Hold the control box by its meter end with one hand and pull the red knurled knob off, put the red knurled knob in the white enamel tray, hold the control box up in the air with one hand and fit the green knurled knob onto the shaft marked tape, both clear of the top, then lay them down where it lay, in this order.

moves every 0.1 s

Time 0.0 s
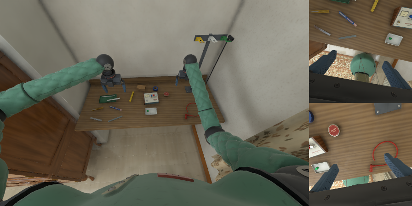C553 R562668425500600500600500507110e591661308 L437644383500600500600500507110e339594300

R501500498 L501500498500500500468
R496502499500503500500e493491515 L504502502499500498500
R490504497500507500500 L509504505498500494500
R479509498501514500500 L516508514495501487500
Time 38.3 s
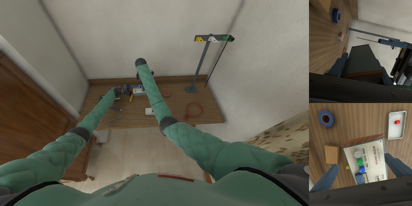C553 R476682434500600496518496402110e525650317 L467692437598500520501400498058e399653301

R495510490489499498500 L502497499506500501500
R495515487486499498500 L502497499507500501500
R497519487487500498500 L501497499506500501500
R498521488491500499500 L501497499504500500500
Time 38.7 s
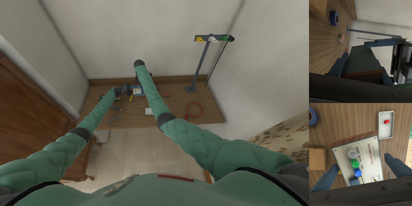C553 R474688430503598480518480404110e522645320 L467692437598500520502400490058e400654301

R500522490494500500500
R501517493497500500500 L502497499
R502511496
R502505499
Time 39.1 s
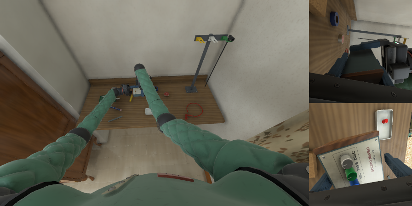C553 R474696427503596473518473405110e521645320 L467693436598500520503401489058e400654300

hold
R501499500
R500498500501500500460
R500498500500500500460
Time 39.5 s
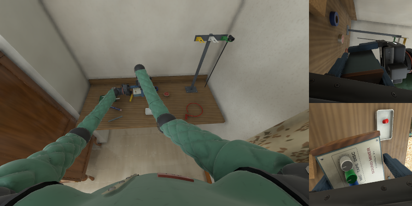C553 R474697427503596473517473405094e521645319 L467692437598500520502401489058e400654301

R501497501500500500460
R501497501501500501490 L501497500501500500500
R501497501501500501490
R501496501501500500490
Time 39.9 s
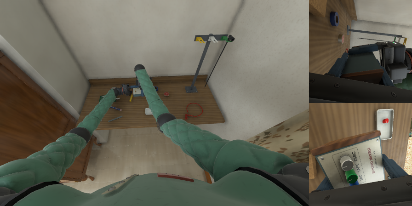C553 R474697427503596473517473405092e521645319 L467692437598501520503401489058e400654301

L501497499
hold
hold
hold
hold
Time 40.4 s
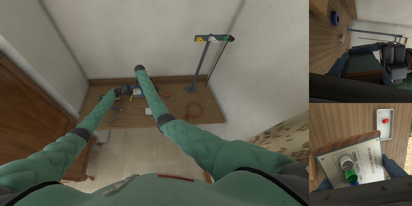C553 R474698426503596473517473405092e521646319 L467693436598501520503401489058e400654300

R500492503 L501496501502500499517
R501490502 L501499501
hold
R500490503 L501497500501500500500
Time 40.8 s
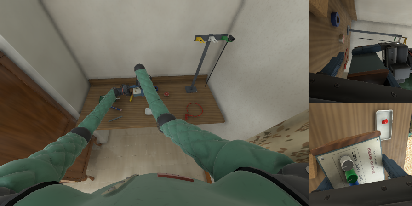C553 R474696427504596474517473405092e521645319 L467693437598500520502401488076e401654301

L498497498
L491499496
L480499494
L471498493
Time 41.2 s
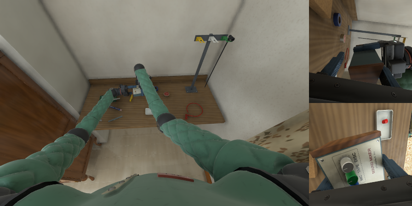C553 R474696427504596474517473405092e521645320 L460694435598501520503401489075e398654300

R507503499502500501500 L466497492e502483523
R515508500504500501500 L465496492e501482524
R526516500508501501500 L466495492e504482524
R533518502511501501500 L471496493e508483525
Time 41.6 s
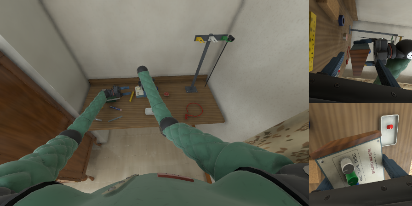C553 R482700427503598482517482403092e525650316 L444694432598501520503401489075e390652297

R540525501512501501500 L479496494e511484527
R538525502512501502500 L488496496
R533528501511501501500e523505501 L495496498
R523528501508501501500e516499507
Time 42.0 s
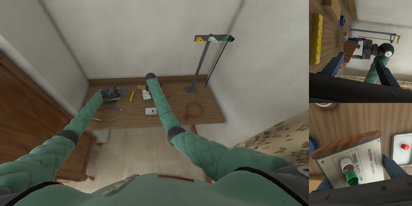C553 R496712429501600498516498401092e537661307 L439694431598500520503401488075e387651296

R512528500504500500500
R505527499
R501521499 L500499499
R500515498
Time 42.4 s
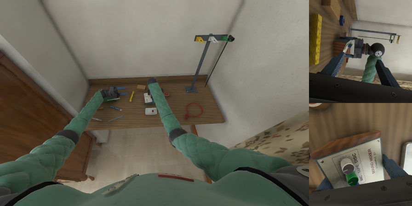C553 R498723429501600499516499401092e539663305 L439693431598500519503401488075e387651296

R500508499
R501504498 L502498499
hold
R501503498
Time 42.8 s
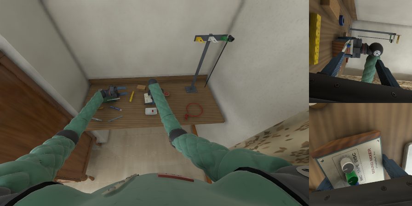C553 R498724429499600500515500401092e539663305 L439693431598500519503401488075e387651296

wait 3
L500501499
L499502499
hold
hold
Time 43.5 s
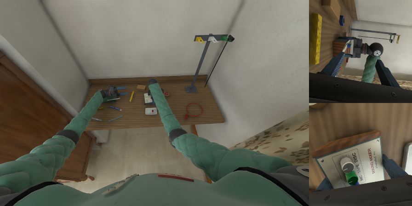C553 R498724429499600500515500401092e539663305 L439693431598500519502401488075e387651296

hold
R501504499500500500500
R501506499500500502518
hold
hold
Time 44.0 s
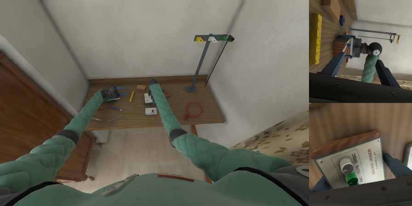C553 R498725429496600499515500401107e539663305 L439693431598500519502401488075e387651297

hold
R501500499
R501493499
R501483499
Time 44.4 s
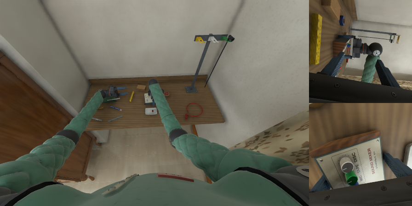C553 R498724429498600499515500401110e539663305 L439693431598500519502401488075e387651296

R500468499
R500456499
R501450499
R501454499e499482526
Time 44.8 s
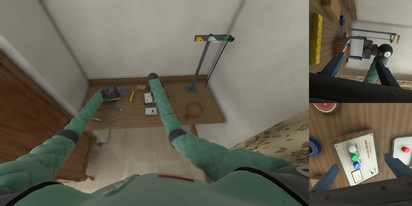C553 R498707429497600500515500401110e538663305 L438693431598500519502401488075e387651296

R501464500
R502476500
R501489499
hold
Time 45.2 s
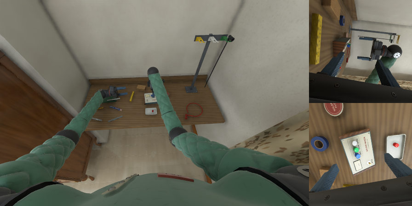C553 R498695429497600500515500401110e539662306 L439693431598500519502401488075e387651296

L500500499
hold
hold
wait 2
R500501499
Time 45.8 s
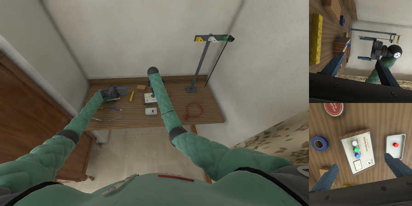C553 R498695429498600499515500401110e539662307 L438694431598500519503401488075e387651296

hold
hold
hold
L501500499
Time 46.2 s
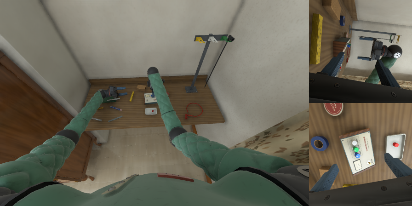C553 R497695429498600499515500401110e539662306 L438694431598500519503401488075e387651296

hold
hold
hold
hold
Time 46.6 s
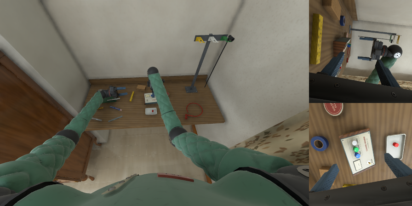C553 R497695429498600499515500401110e539662306 L438694431598500519503401488075e387651296

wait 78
L500500499
hold
L501499499
hold
hold
hold
hold
hold
hold
hold
hold
hold
hold
hold
hold
hold
hold
hold
hold
hold
hold
hold
hold
hold
hold
hold
hold
hold
hold
hold
hold
hold
hold
hold
hold
hold
hold
hold
hold
hold
hold
hold
hold
hold
hold
hold
hold
hold
hold
hold
hold
hold
hold
hold
hold
hold
hold
hold
hold
hold
hold
hold
hold
hold
hold
hold
hold
done
